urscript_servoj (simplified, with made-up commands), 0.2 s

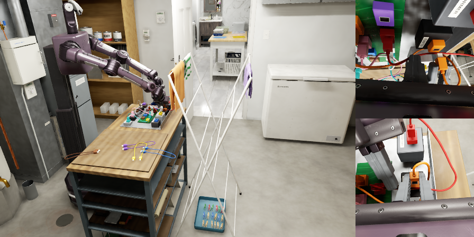R joints 73 11 -128 34 -5 40 -103, 673 -49 86, 18 66 -73, 96 -27 0, 15. L joints 66 -2 -116 19 -25 48 -143, 630 -33 72, 2 -70 -72, 98 -14 15, 0. Torso joints 875. Base. Camera 728 -1913 848, 2 90 -43, 100 -4 -4
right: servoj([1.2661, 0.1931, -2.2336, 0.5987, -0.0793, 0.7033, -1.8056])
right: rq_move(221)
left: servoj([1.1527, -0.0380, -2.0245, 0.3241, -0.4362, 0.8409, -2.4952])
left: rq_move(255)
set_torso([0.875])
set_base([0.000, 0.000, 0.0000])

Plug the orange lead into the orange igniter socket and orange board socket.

right: servoj([1.2650, 0.2003, -2.2346, 0.6067, -0.0768, 0.7001, -1.8083])
right: rq_move(255)
left: servoj([1.1502, -0.0403, -2.0523, 0.3361, -0.3906, 0.8365, -2.4497])
set_torso([0.874])
set_base([0.000, 0.000, -0.0005])
